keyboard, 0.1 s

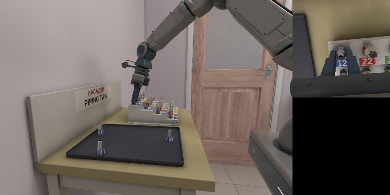R -54 128 749, -26 97 4, 18 1 98, 19. Camera 233, 0 16 99, 100 1 0

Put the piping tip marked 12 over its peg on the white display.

> z14
